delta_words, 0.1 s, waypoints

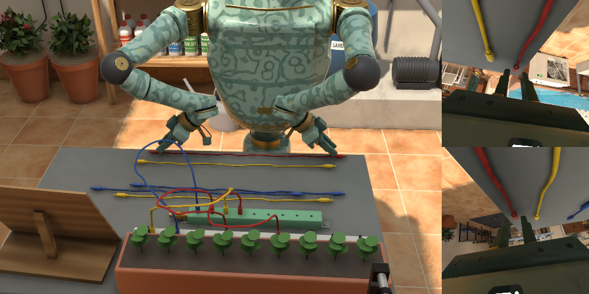R -223 961 1395, -71 70 7, -9 1 -100, 24. L 316 959 1349, 70 71 -5, 9 -1 100, 24. Base. Camera 993, -2 57 82, 100 3 0

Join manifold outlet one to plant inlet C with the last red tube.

R left 13 down 15 away 2 tipaway 0 L right 13 down 15 near 1 tipaway 0 B500500500
